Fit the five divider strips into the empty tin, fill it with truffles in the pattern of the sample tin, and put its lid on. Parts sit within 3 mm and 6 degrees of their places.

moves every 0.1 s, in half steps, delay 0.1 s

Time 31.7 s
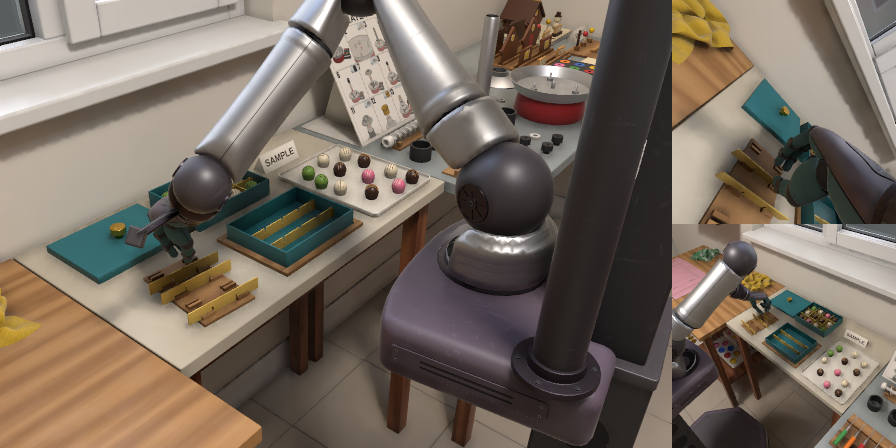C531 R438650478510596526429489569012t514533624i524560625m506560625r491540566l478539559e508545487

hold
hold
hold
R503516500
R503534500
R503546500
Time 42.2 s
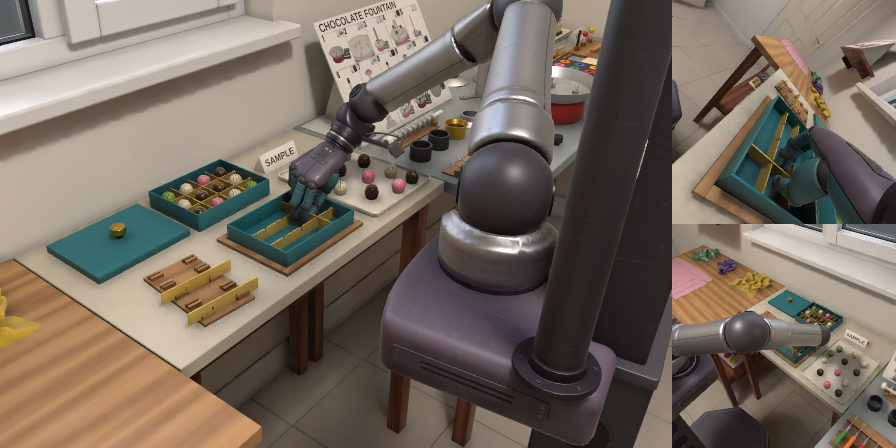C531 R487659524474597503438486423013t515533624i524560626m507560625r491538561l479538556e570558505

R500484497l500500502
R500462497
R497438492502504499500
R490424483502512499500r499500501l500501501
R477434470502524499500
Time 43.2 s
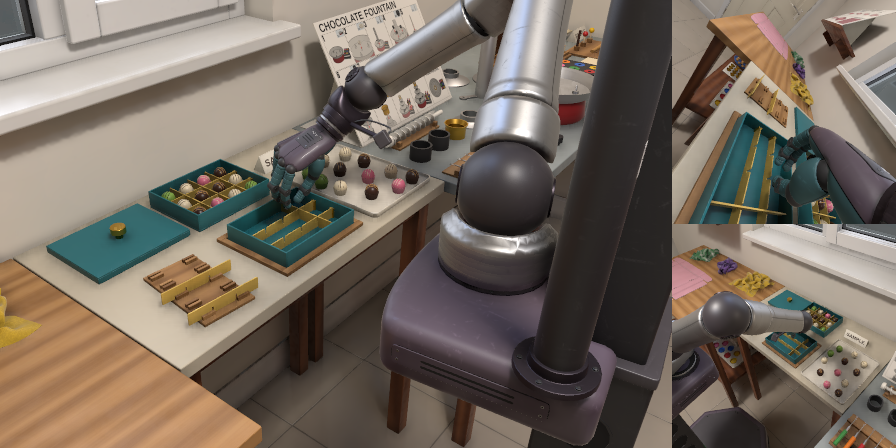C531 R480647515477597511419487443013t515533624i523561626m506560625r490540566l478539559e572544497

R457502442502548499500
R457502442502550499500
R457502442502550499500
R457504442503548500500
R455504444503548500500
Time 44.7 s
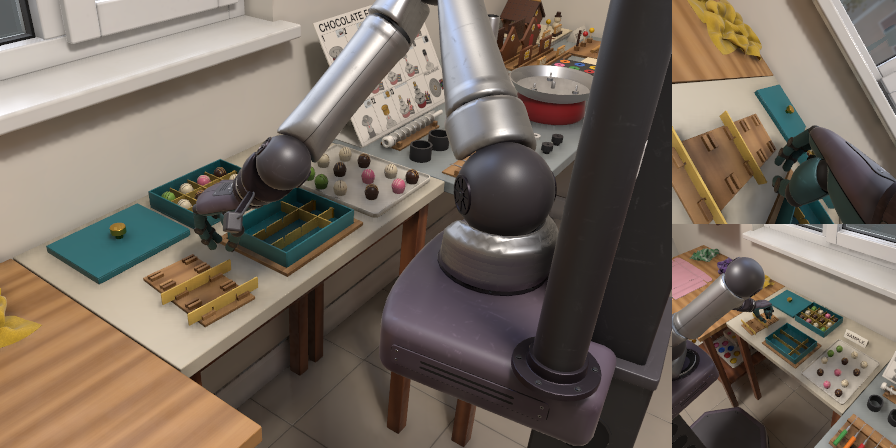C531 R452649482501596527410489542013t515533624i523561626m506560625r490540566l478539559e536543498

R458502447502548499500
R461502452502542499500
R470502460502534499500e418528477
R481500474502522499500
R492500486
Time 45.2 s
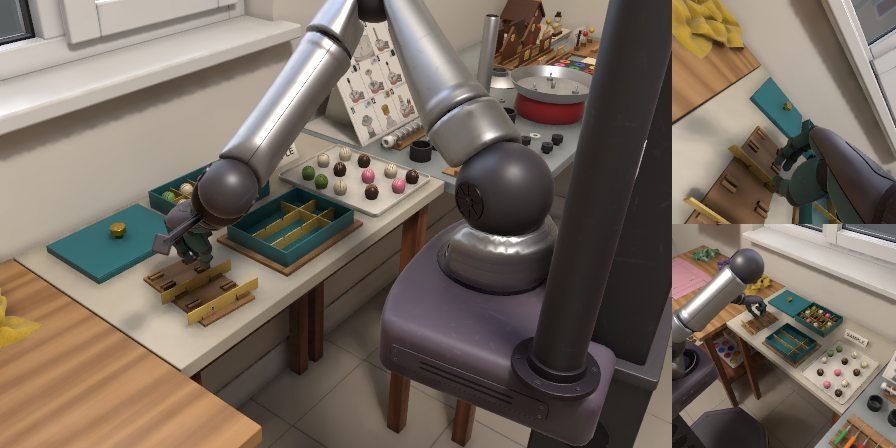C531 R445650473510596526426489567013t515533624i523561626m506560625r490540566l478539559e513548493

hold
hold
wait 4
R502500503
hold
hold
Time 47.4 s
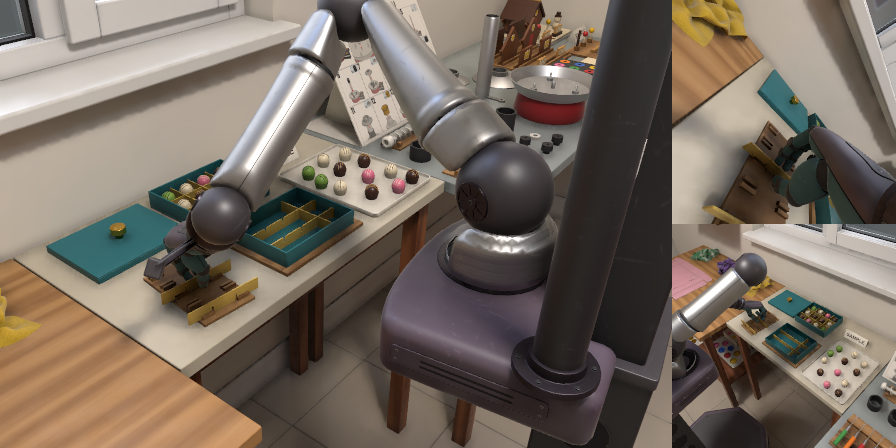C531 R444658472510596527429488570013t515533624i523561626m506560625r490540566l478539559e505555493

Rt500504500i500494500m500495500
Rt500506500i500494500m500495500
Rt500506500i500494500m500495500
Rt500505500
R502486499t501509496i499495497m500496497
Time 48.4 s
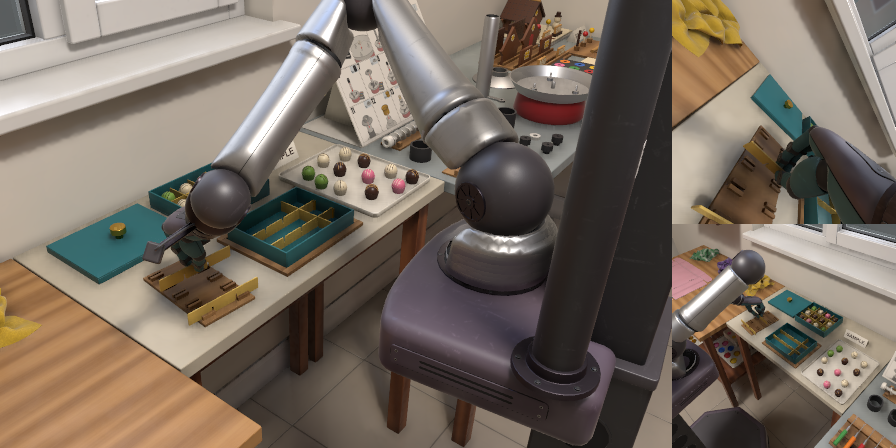C531 R444650472510596527428488568000t514542624i523552625m506552624r490540563l479540557e510550492

R536476538500458500500m498480487l500500498e604466522
R540496543500452500500r500501497l500500498e609480526
R541502544500452500500e612488526
R542504543500450500500r500501497l500501498
R542504543498450501500
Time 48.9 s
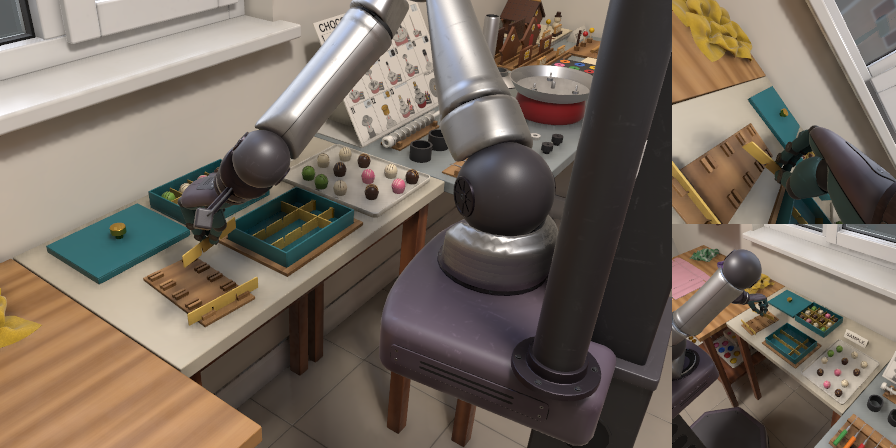C531 R450644480502596529412489546000t515542623i524551625m506553625r490541559l478540554e531541495

R542506543498450501500
R542504543500452500500r500501498l500501498
R541504544500452500500
R541504544500452500500
R541504544498450501500
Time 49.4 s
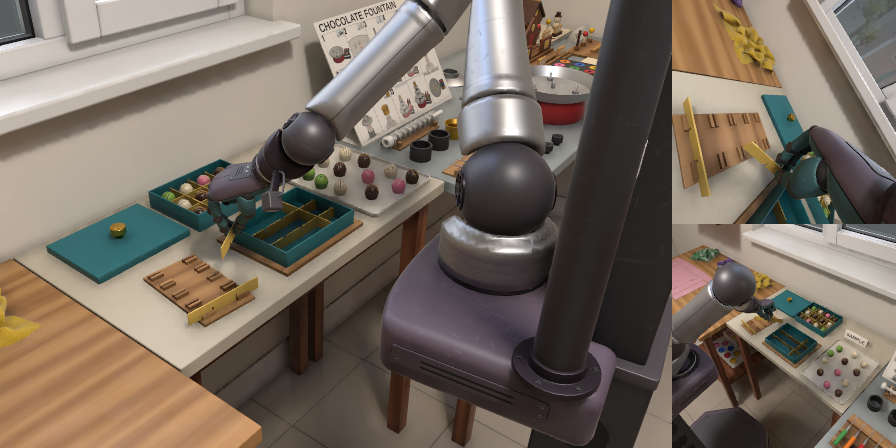C531 R458645489493596528401489512000t515542623i524551625m506553625r490542556l478542551e552539496

R541504544500450500500
R541504544500450500500
R541504544500450500500
R541506544500452500500
R541506544500452500500e514502499
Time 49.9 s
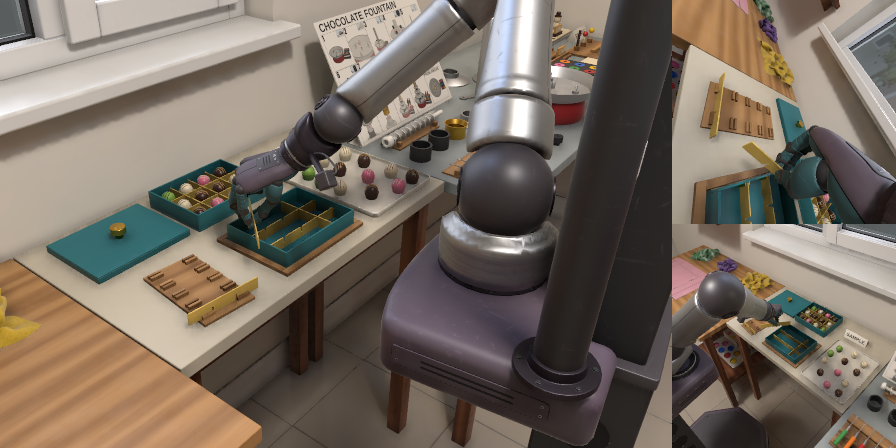C531 R466646498483596524403489477000t515542623i524551625m506553625r490542556l478542551e564537493

R540506543499452498500e505504504
R541504544499450498500e500508507
R541504544499450498500e500516513
R541504544500450500500e499522518
R538504544500452500500
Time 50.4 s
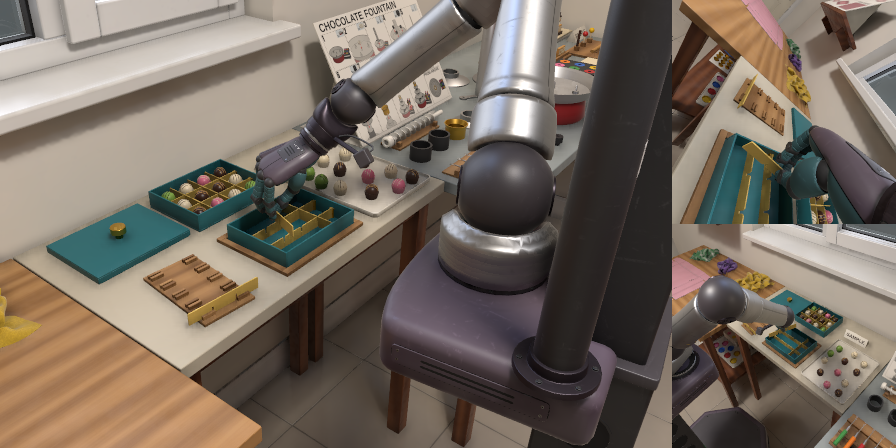C531 R474647507477596516417489445000t515542623i524551625m506553625r490542556l478542551e566539494

R534504539500456500500
R528504531499464498500
R520502520499476498500
hold
R504500502
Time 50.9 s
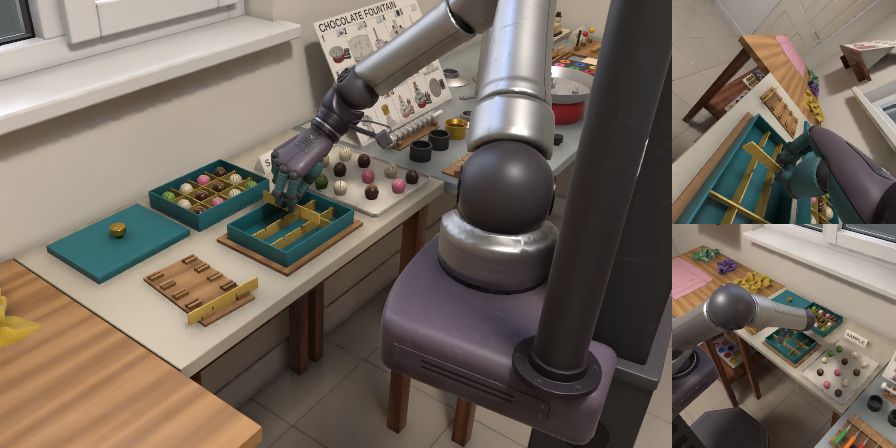C531 R480648515473596509436489424000t515542623i524551625m506553625r490542556l478542551e566544498

hold
hold
R502498499
hold
hold
R500498497
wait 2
Rt508539476m498479486r500496503l502497503
hold
Rl502497503
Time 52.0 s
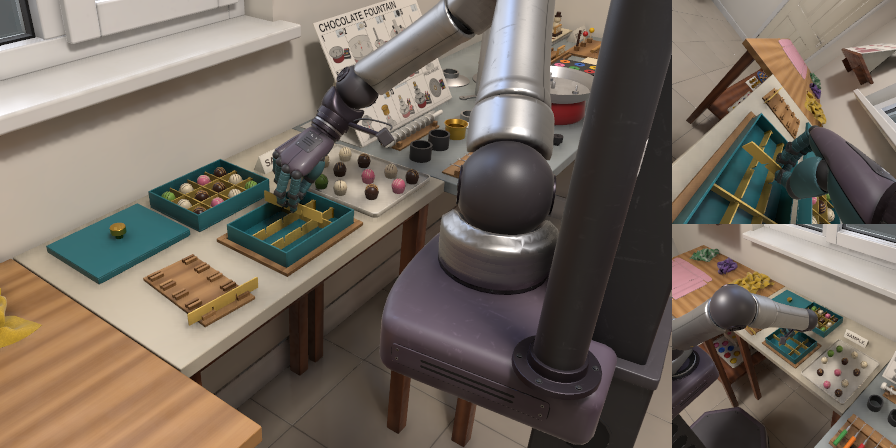C531 R481648515473596508438489423000t515542623i524551625m506553625r490541556l478541551e566544498

hold
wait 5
R502500499497500500500
R500504500495500496500
R500510500491500494500
R499512498
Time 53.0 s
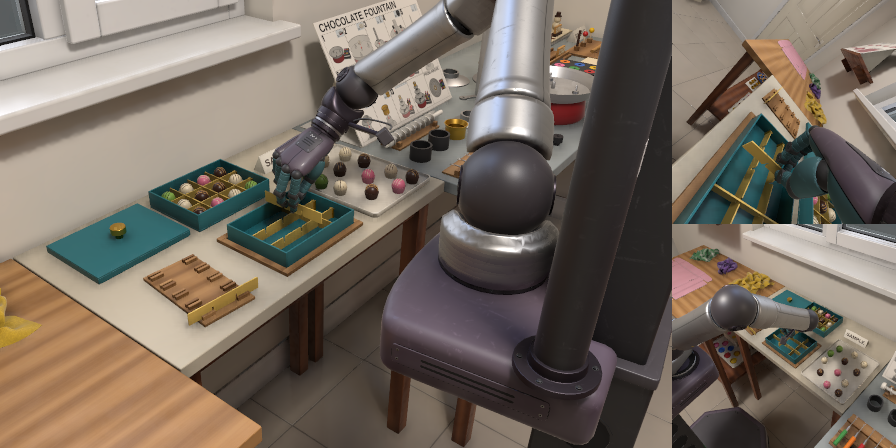C531 R481649515474596506437488423000t515542624i524551625m506552625r490538559l479538554e565545499

R499514498493500498500
R499510498
R497506500
R498502501
R498502501
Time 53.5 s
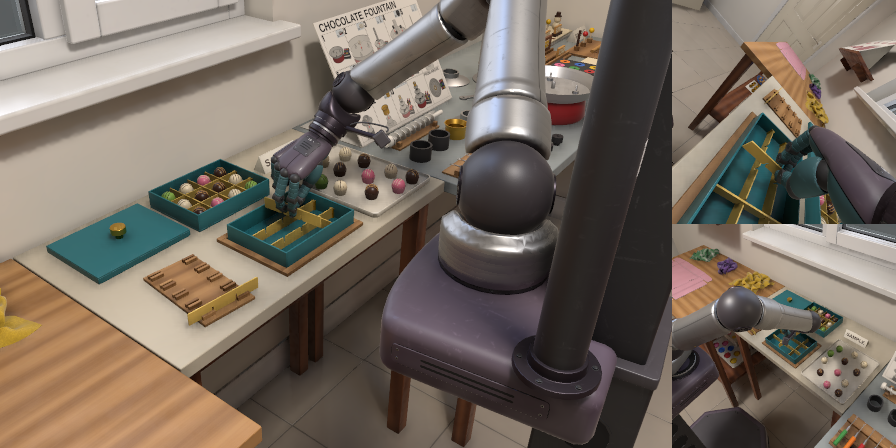C531 R480651515476597503437486423000t515542624i524551625m506552625r490538559l479538554e563547501

R500502500504500502500
R500504500505500504500
R500506497505500506500
R502508496506500508500
R502510496
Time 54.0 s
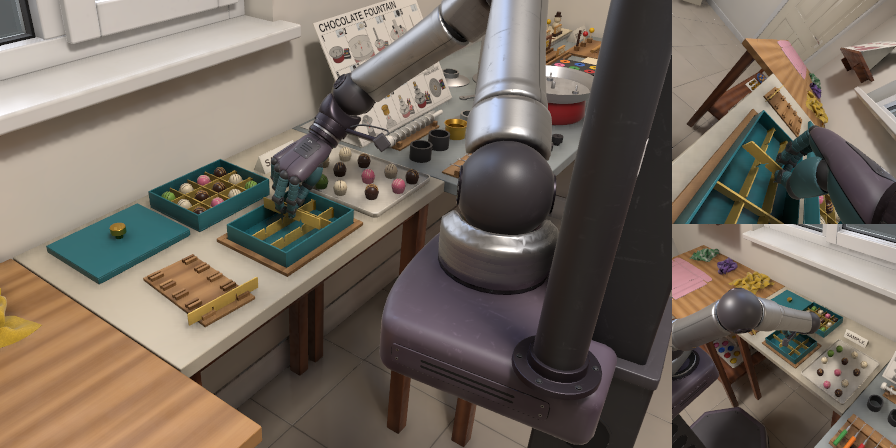C531 R480652516474596505438487423000t515542624i524551625m506552625r490538559l479538554e564548501

R502512496504500505500
R503512498
R503514498
R502514499
R502514499
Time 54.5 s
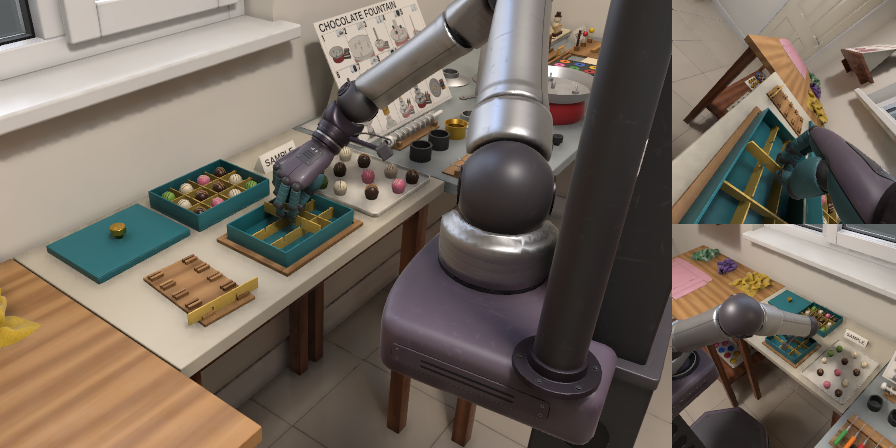C531 R480655516471596506438487423000t515542624i524551625m506552625r490538559l479538554e566550502

R499514498
R500514497
R500512497
R502512499
R502510499
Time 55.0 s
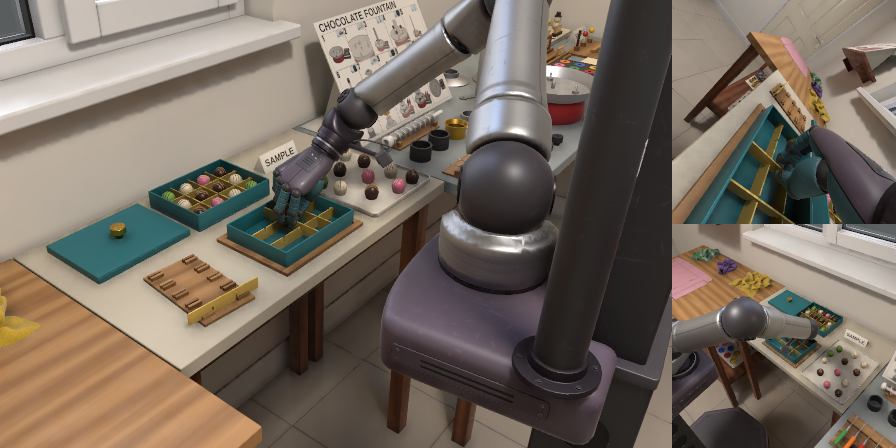C531 R480658516471596507438487423000t515542624i524551625m506552625r490538559l479538554e566552503

R502508499
hold
R500502497
hold
hold
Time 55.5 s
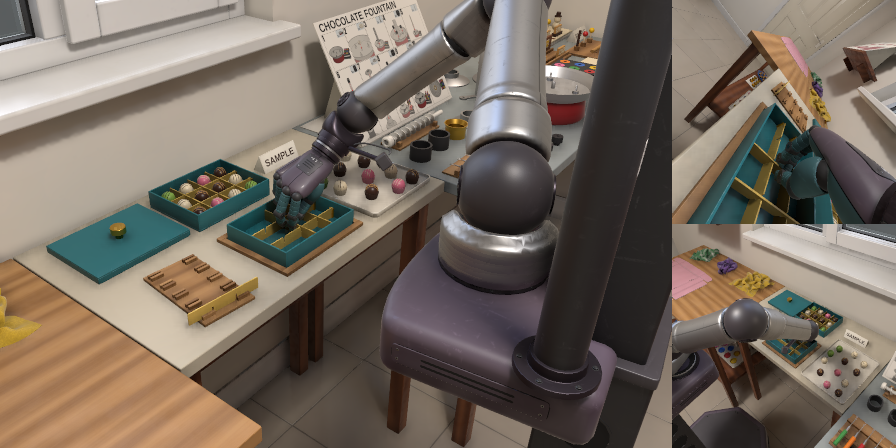C531 R480659516471596506438487423000t515542624i524551625m506552625r490538559l479538554e566553504

Rt504525488i496487494m499487493l500500501
Rt501505499i499498499m500498499l500500501
Rt500498500i500502500m500502500l501500500
Rt500497500i501504500m500504500l500500499
Rt500494500i501507500m500506500r500500501l500500501
Rt501493500i500507500m500506500r500501503l500500503
Rt501495500i500505500
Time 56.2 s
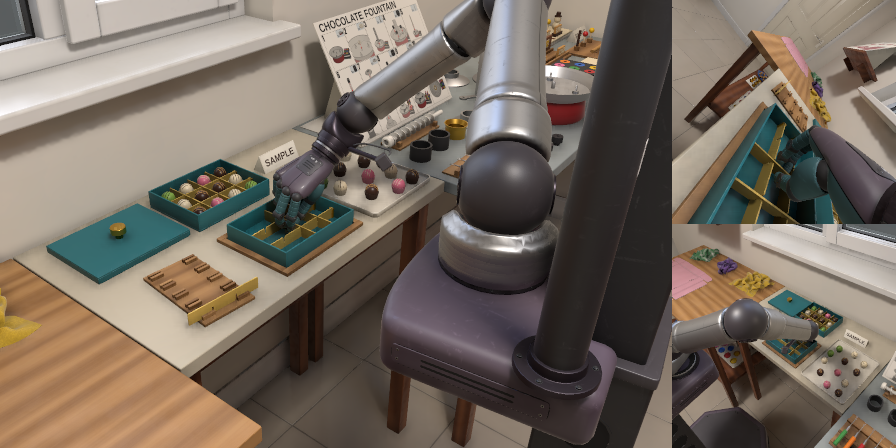C531 R480660516471596506438487423004t515538624i524556625m506556625r490538559l479538554e566553504

Rt500498500i500502500r500502505
R502488499l500500501
R502468499l500500501
R501444494500502500500
R496426485500510500500r500500501l500501501
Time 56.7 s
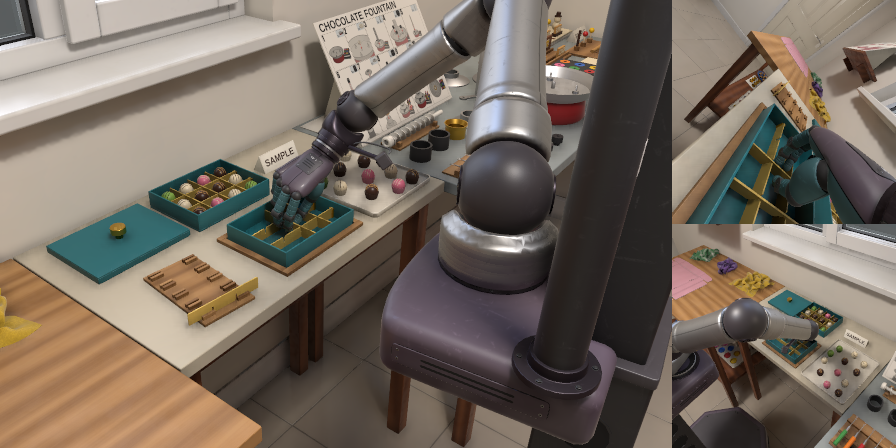C531 R480658516471596507438487423013t515533624i524561625m506561625r490540565l479538557e566552504

R490428473500520500500
R483450458500532500500l500501501
R478478447500542500500l500500501
R477494440500546500500
R477502440500548500500
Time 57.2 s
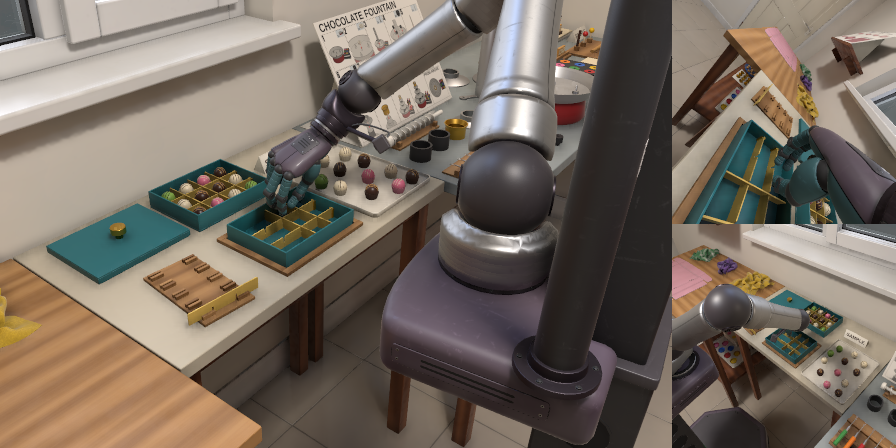C531 R478647510473596511427487433013t515533624i524561625m506561625r490540566l478539559e568542496

R477502440500548500500
R477502440500548500500
R477502440502548499500
R477504440502550499500
R477504440500550500500
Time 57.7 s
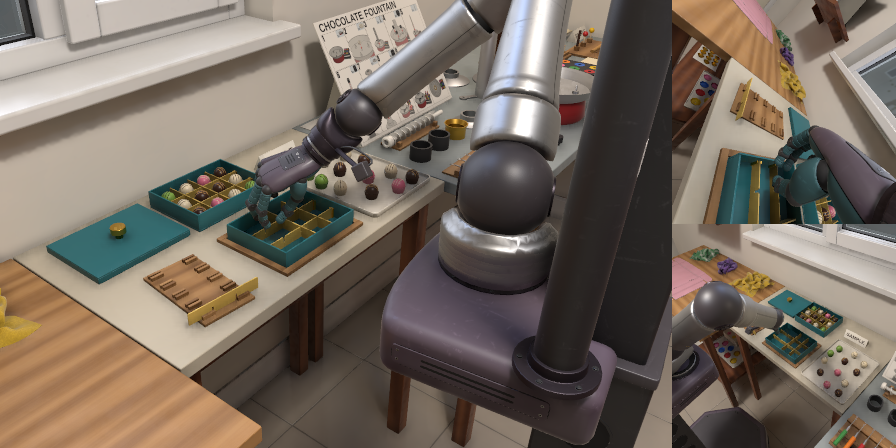C531 R473647499478596519408487462013t515533624i524561625m506561625r490540566l478539559e571539493

R476504441500548500500e495546534
R477504442500548500500
R477502442502548499500
R477502442502548499500
R476502441502548499500e415550544
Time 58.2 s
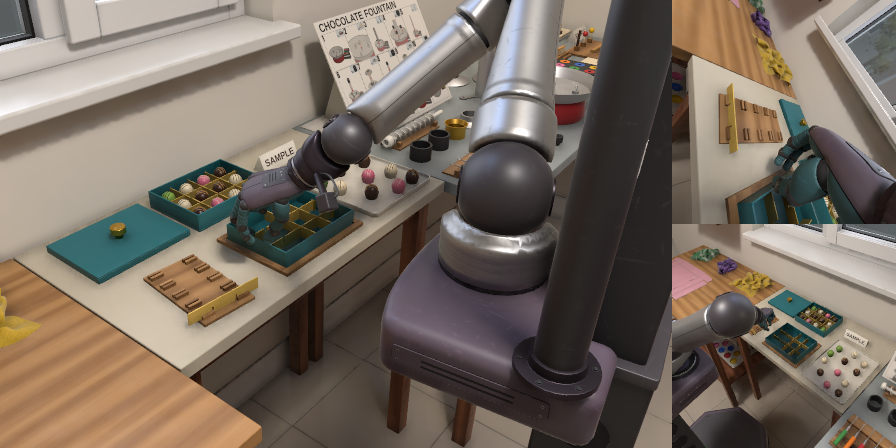C531 R468648487487596525401488496013t515533624i524561625m506561625r490540566l478539559e568547500

R476504441500550500500
R477504442500550500500
R475502444502550499500
R475502444502548499500e352532503
R475502444502548499500e351532492
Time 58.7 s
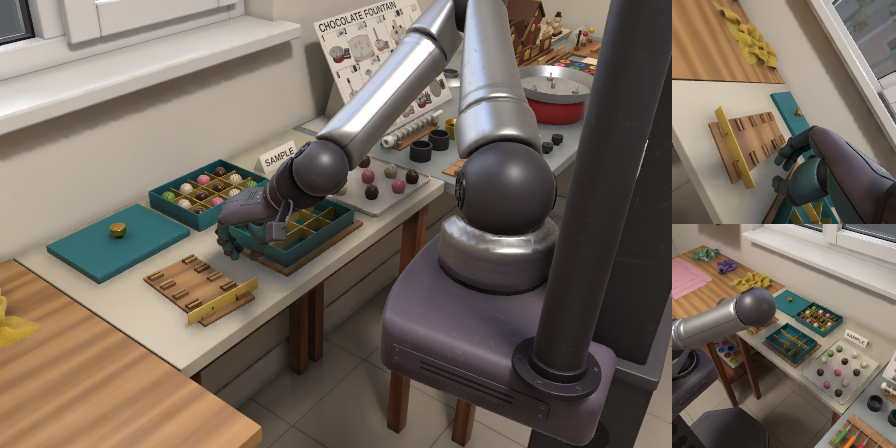C531 R463649475497596527405488530013t515533624i524561625m506561625r490540566l478539559e547556507

R477502442502548499500e354536482
R477502442502548499500e357536470
R479502446502544499500
R483502458502538499500
R489502468502526499500
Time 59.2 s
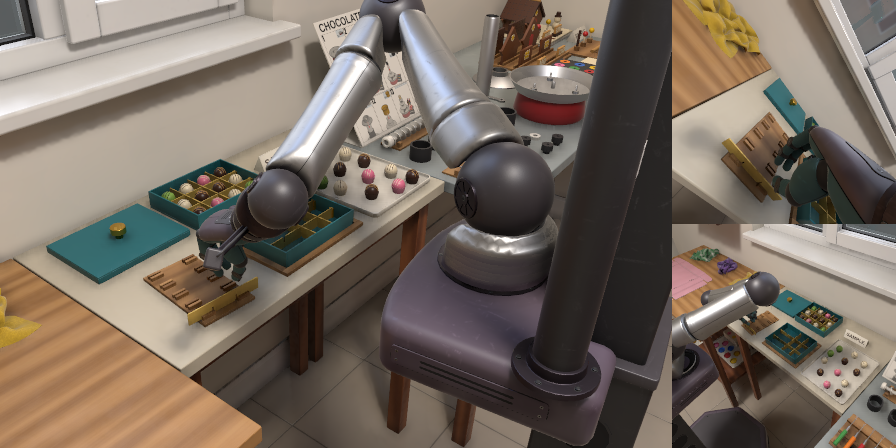C531 R458650463506596527421488560013t515533624i524561625m506561625r490540566l478539559e518563503

R494500482500516500500
hold
hold
R501498502500500500500
hold
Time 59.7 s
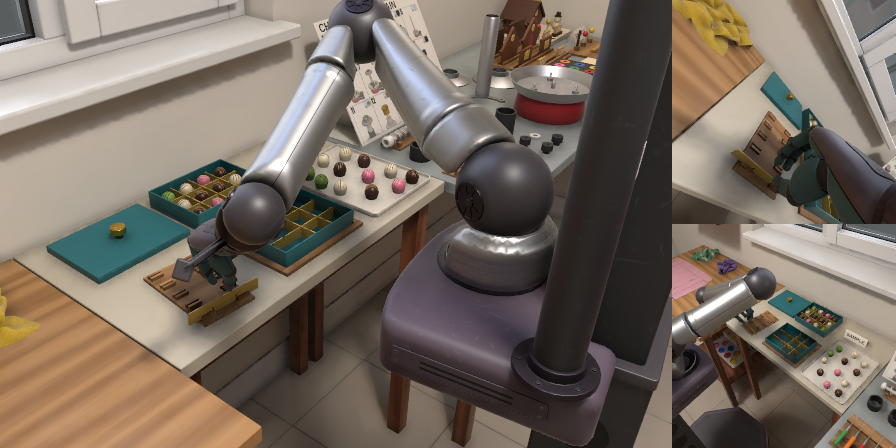C531 R457650459510596526429489569013t515533624i524561625m506561625r490540566l478539559e509565500

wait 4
R503500500
hold
hold
R502518499
R502536499
R502548499e480532500
R502544499e484534505
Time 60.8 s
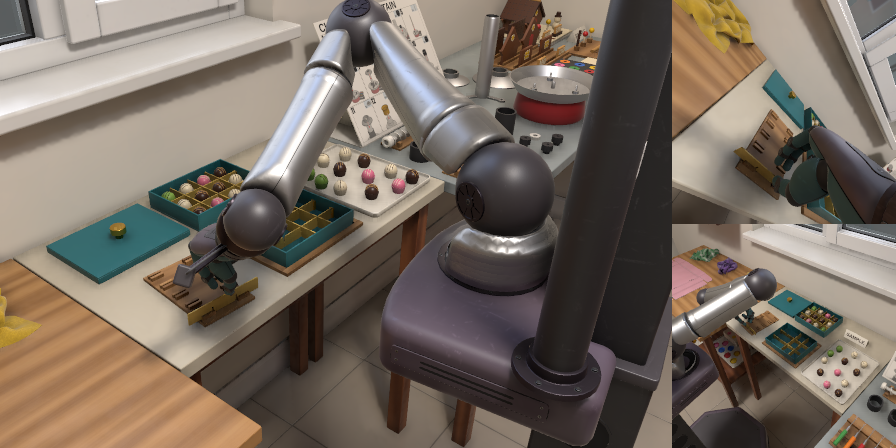C531 R457654459510596526429489569013t515533624i524561625m506561625r490540566l478539559e508567500

R503530500
R503514500
hold
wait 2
Rt500504500i500495500m500496500
hold
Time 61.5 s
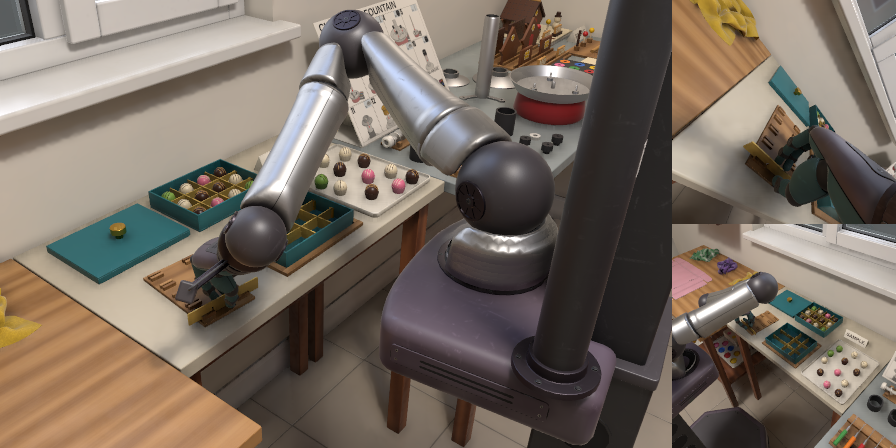C531 R457659459510596526429489569013t515533624i524561625m506561625r490540566l478539559e506571500

Rt500504500i500495500m500496500
Rt500504500i500495500m500496500
Rt500504500i500495500m500496500
Rt500504500i500495500m500496500
Rt501500500i499498499m501500500
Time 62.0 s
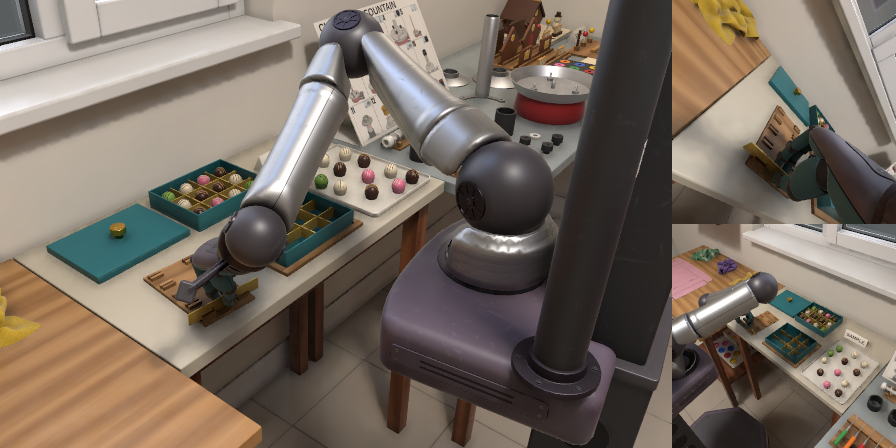C531 R457659459510596526429489569001t515538624i524554626m506555625r490540566l478539559e506571500

Rt502516493i497492496m499494496r500501499l501501499
Rt504532483i495484492m499486491r500500497l501501498
Rt506541474i494479489m498481488l501501497
R502486499t507539476i496478489r500500497
R502464499i497478488r500500497l500500498
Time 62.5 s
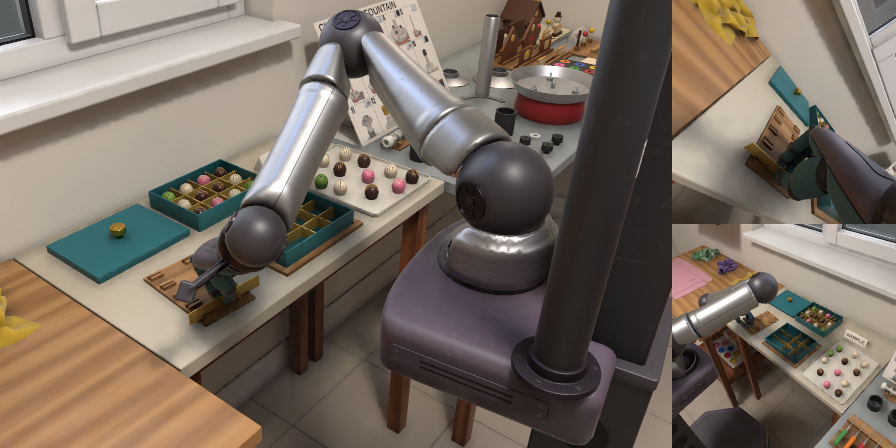C531 R457659459510596526429489569000t513542623i521552625m502553624r490540564l479540557e506571500

R502436503500496500500t507537477r500500497l500500498
R506412508500490500500r500500497l500500498e556440508
R512416519500480500500e582438516
R516442531500468500500r500501497l500501498e603454528
R518474541500458500500e617470532
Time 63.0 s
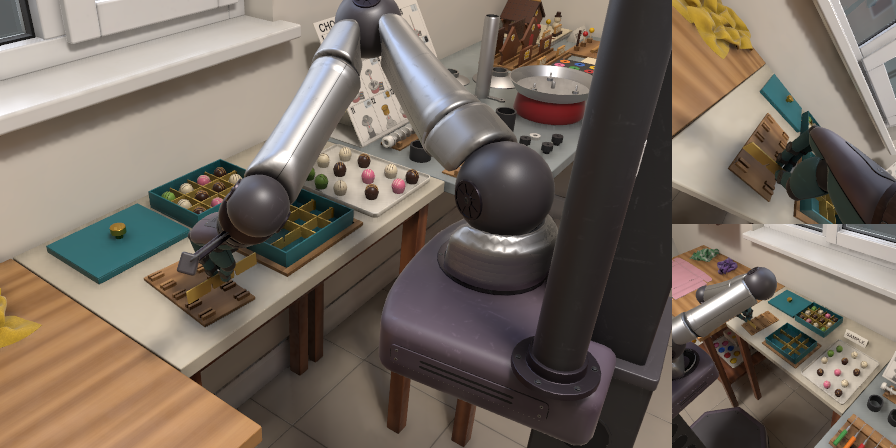C531 R457646460509596527426489566000t515542623i523552625m506553624r491540560l479540554e513562501

R519494546500454500500e625482534
R520502547500452500500t506537477r499501498l500501498e632490529
R522504549500452500500
R522504549500450500500
R522504549500450503500r500502499
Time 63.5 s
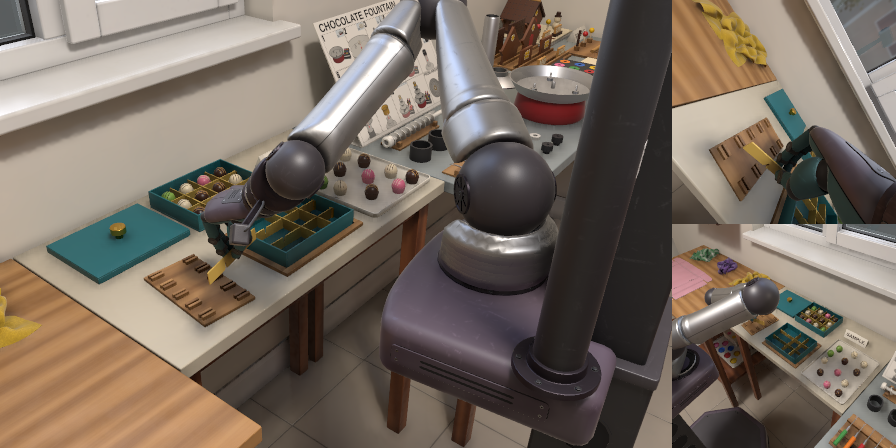C531 R460644470501596528409489539000t515542623i523552625m506553624r490541556l478541551e538558507

R520504547500450503500
R520504547500450503500e617486482
R520506547500452500500e598474474
R520506547500450500500e578462464
R520506547500450500500e549442456
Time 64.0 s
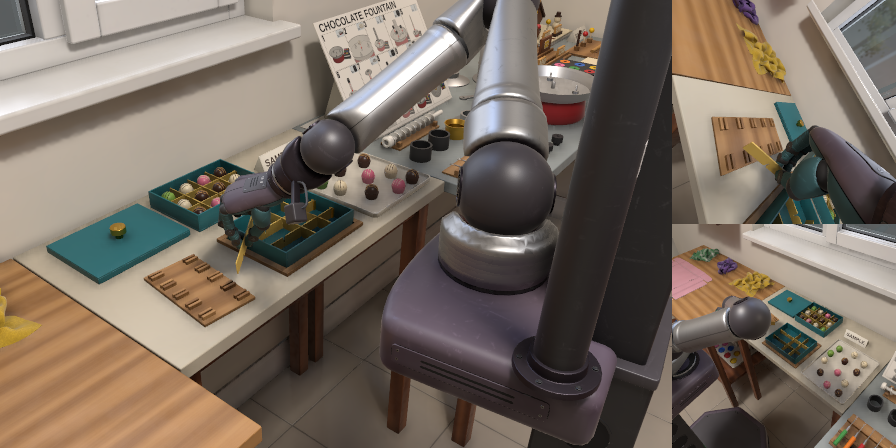C531 R464645480491596527401489505000t515542623i523552625m506553624r490543556l478542551e564554505

R520504547498450501500
R519504548498452501500
R519502548498452501500
R517502550498450501500
R519502548498450501500
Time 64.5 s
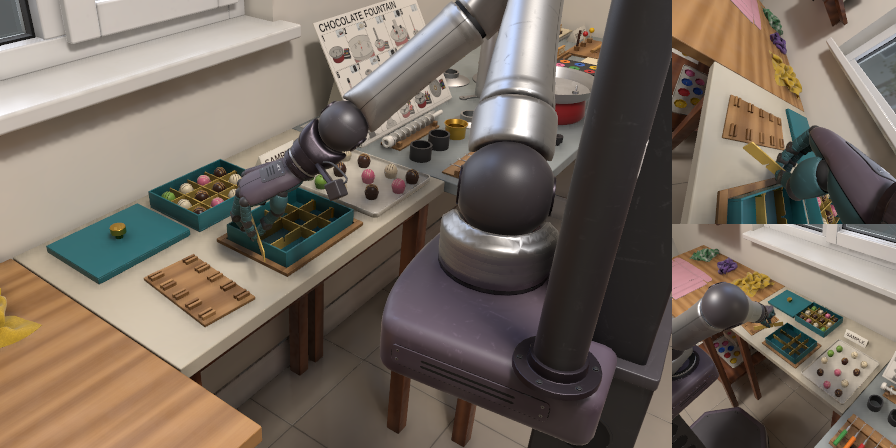C531 R468647490482596522405489471000t515542623i523552625m506553624r490543556l478542551e567540495

R519502548500450500500
R520502547500450500500
R520504547500452500500
R519504546499452498500
R518506541499456498500
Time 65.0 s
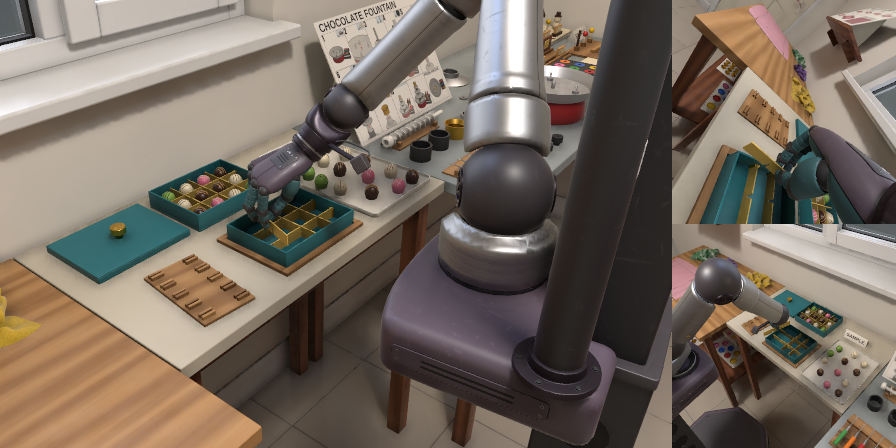C531 R471647500475596515421489439000t515542623i523552625m506553624r490543556l478542551e557533491

R515504534500464500500
R511502522500476500500
R507500512
hold
Rt505537477
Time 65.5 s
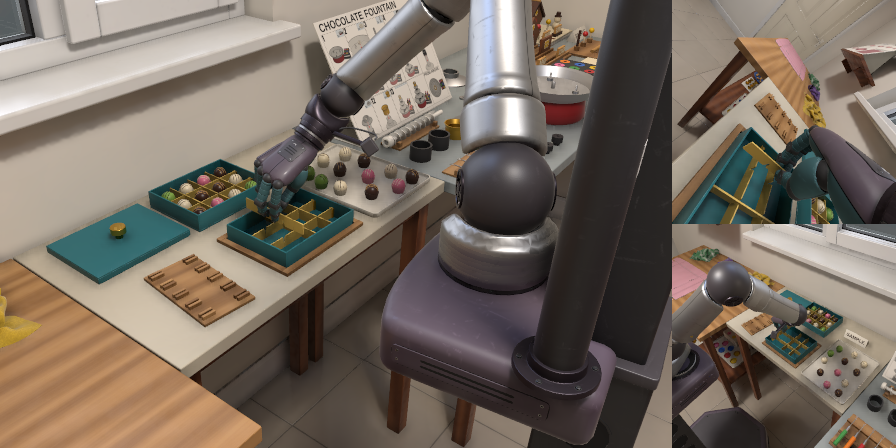C531 R473648507473596508438489423000t515542623i523552625m506553624r490543556l478542551e553537494

hold
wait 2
R500498497
hold
R499498496
hold
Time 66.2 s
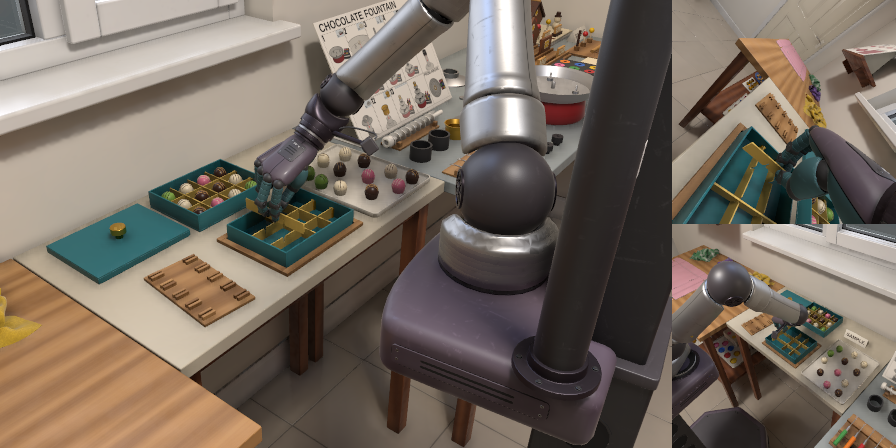C531 R473648507473596508438489423000t514542623i523552625m506553624r490543556l478542551e553537495

R500498497500498500500
hold
hold
hold
Rr500496502l502497503
hold
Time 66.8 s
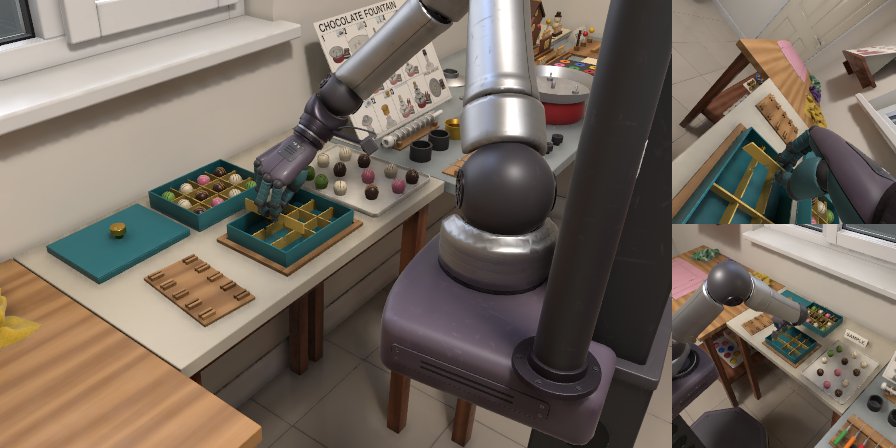C531 R473648506473596508438489422000t514542623i523552625m506553624r490543556l478541551e553537495

Rr500496502l502497503
Rr500498501
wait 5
R502502499500502503500
R502506499500504507500e509508506
R503510500500506513500
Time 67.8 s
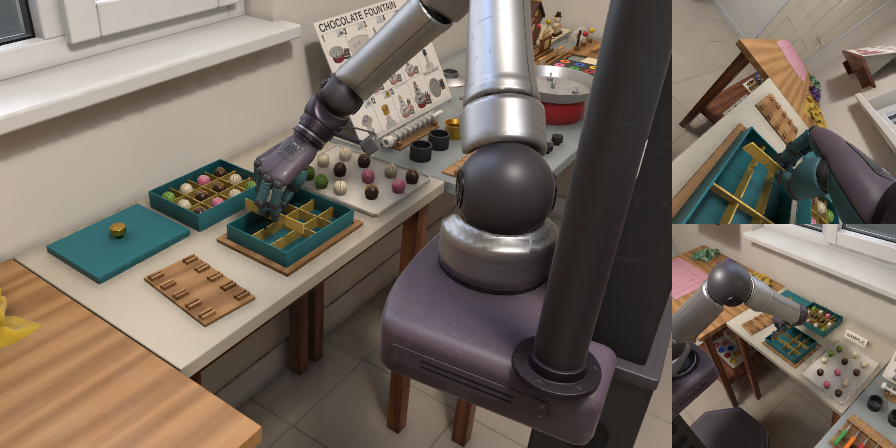C531 R473648507472596508438488422000t514542623i523552625m506553624r491538559l480538554e553537495

R501512502500506513500
R502514499
R502512499
R502508496498500501500
R504504495
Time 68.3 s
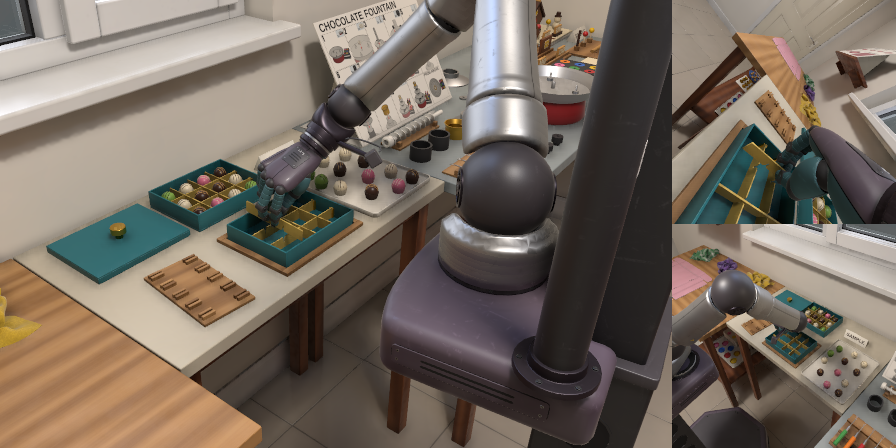C531 R473651507467594508437484424000t514542623i523552625m506553624r491538559l480538554e557540497

hold
R505502496499500498500
R503502498498500497500
R502504499496500495500
R499506498495500494500
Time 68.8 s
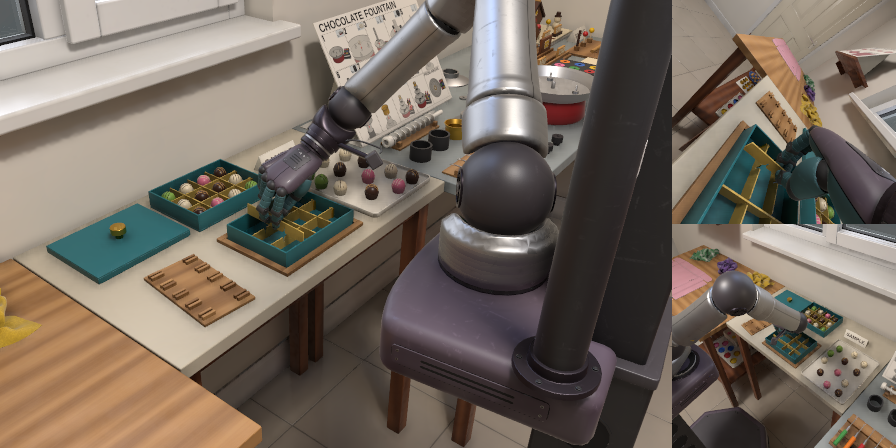C531 R474652506467594507437483425000t514542623i523552625m506553624r491538559l480538554e557541498

R499510498495500494500
R500512500
R500514500498500497500
R502512499
R500512497
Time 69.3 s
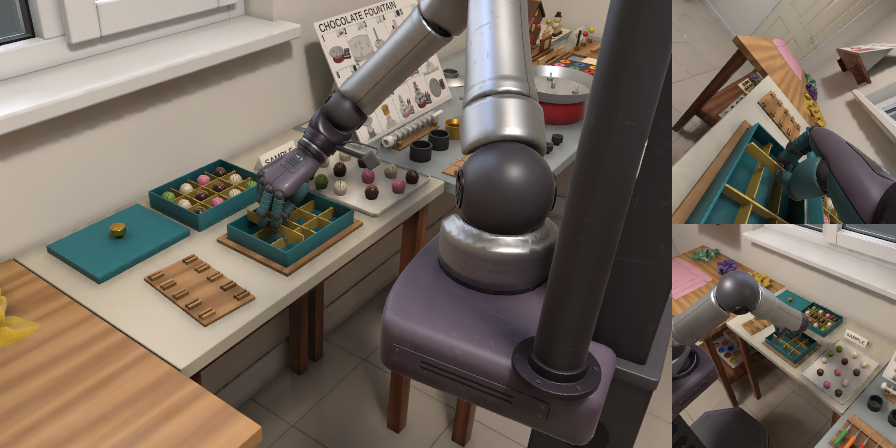C531 R474654507471596504436484425000t514542623i523552625m506553624r491538559l480538554e554542499

R500514497
R500514497
R502514499
R502514499
R502512499
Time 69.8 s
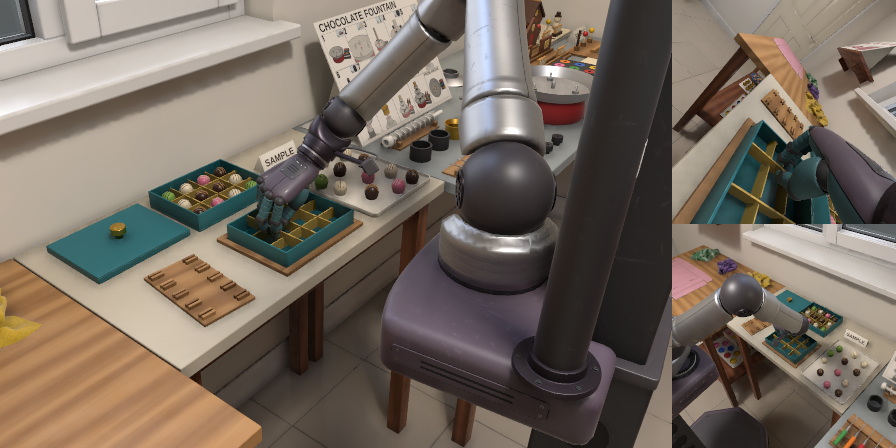C531 R474657506471596504436484425000t514542623i523552625m506553624r491538559l480538554e553544500

R502512499
R502508499
R502506499
hold
hold
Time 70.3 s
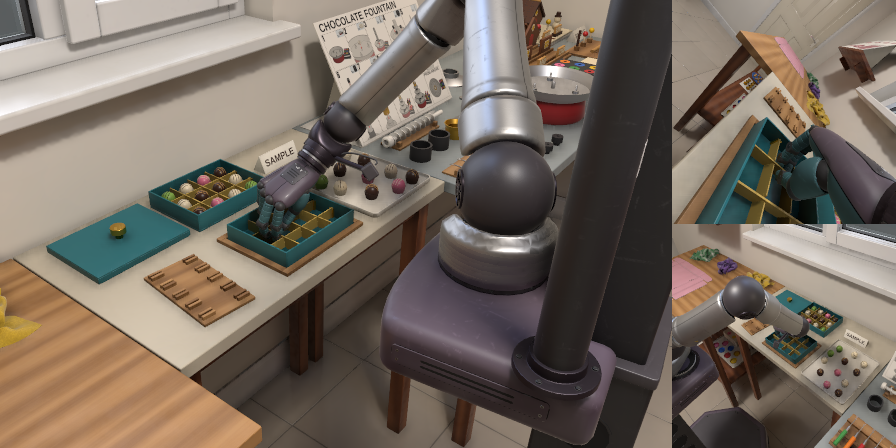C531 R474660507471596504436484425000t514542623i524552625m506553624r491538559l479538554e553546501

Rt504529485i496484492m499486492l499500500
Rt501510496i499494498m500495498l499500500
Rt500499500i499501500m500501500l501500500
Rt500497500i499503500m500503500l501500500
Rt500496500i499505500m500505500
Rt500494500i500507499m500506500r500501503l500500502
Rt500495501i500506500m500504501r500500503l500501504
Rr500502506
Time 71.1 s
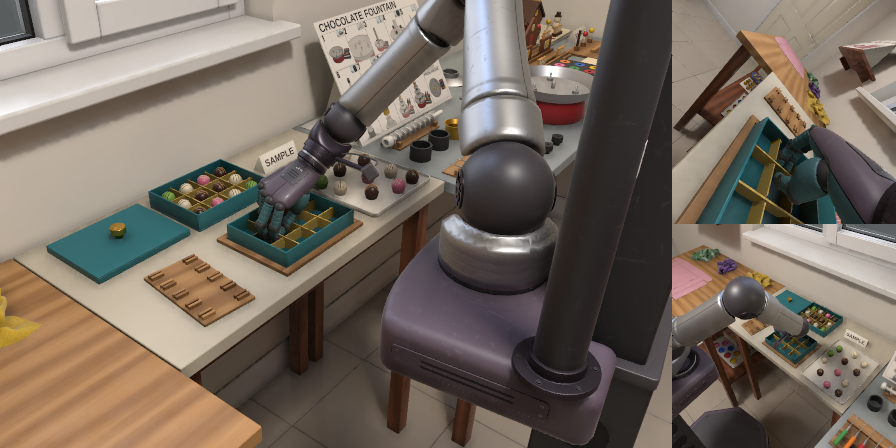C531 R474660507471596504436484425006t514537623i523557625m506558624r491538559l479537554e553546501

R500496497
R500484497t501500500l500500501
R500466497t501500500l500500501
R502444499r499500501
R502430499l500501501
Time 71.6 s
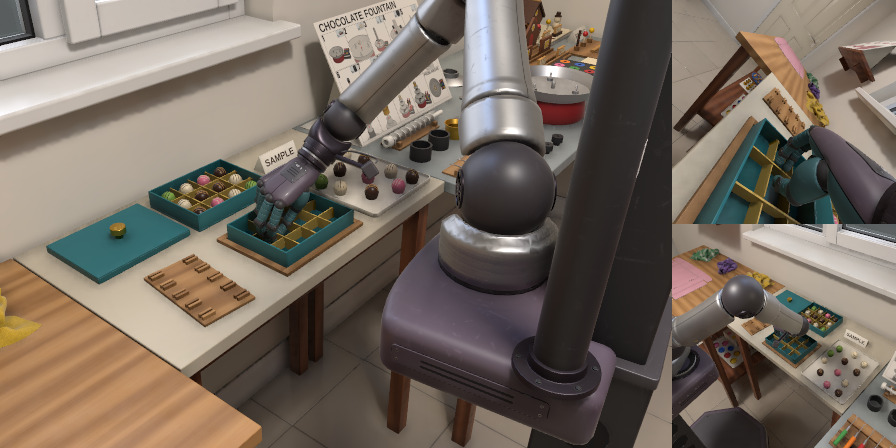C531 R474658506471596504436484425012t515534624i524560625m506560625r491540565l479538558e553545500

R500432500r500500501
R499444498
R499466498
hold
hold
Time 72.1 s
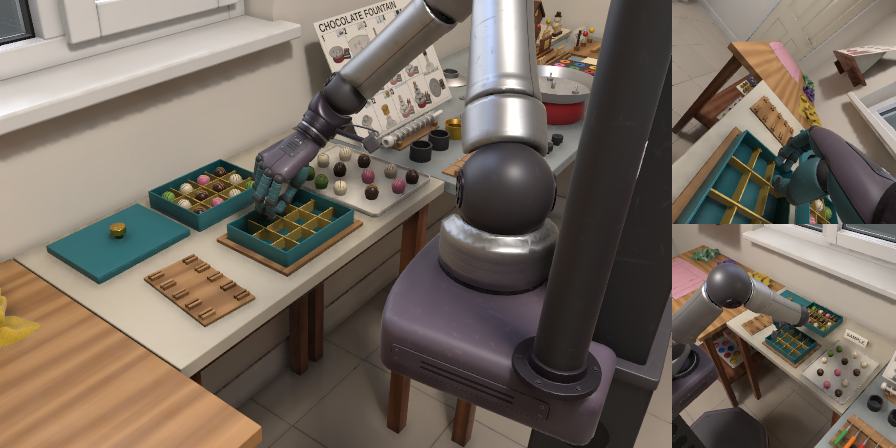C531 R474646506471596504436484425012t515534624i524560625m506560625r490540566l478539559e555537494

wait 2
Rt500495501i500507502m500497497
Rt499481503i498521503m499486485
Rt500466501i497535501m499482467
Rt500461498i494536497m500489459
Rt501471496i495525495m501498467
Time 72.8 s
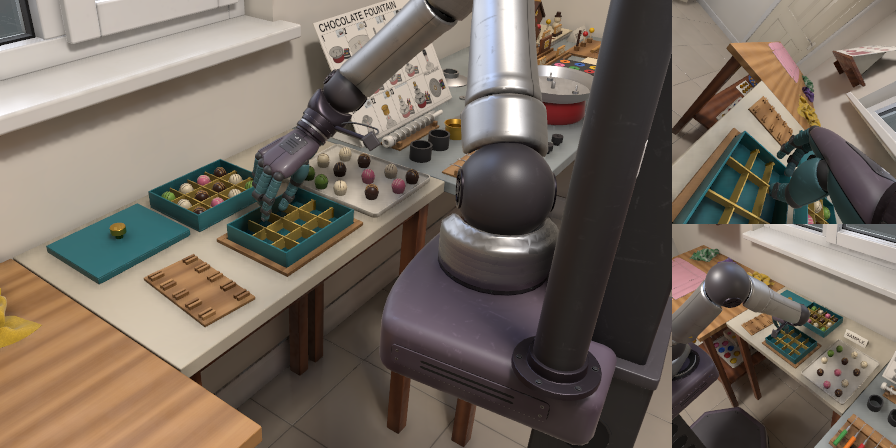C531 R473645506471596504436484425032t514517627i522581628m505547609r490540566l479539559e555537494

Ri494512497m501501482
Rm501500493
hold
Rm500500499
hold
R503498500t500510502i500490502
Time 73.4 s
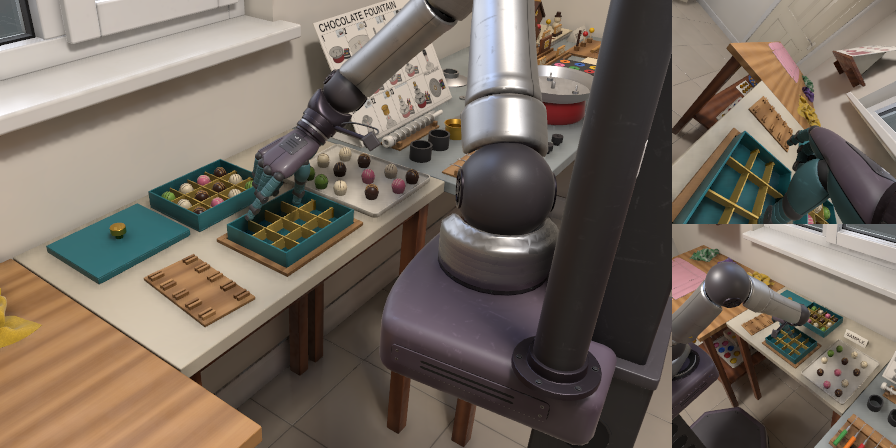C531 R473645506471596504436484425072t515488623i515605623m506544575r490540566l479539559e555537494

R507500512499508498500t500517502i500482502
R513502528496518498500t500516501i500483501
R519504548492530496500t500511500i500487500e508502501
R525504564489540496500t499510500i500488500e511504502
R528504574488546494500t499514500i500487500
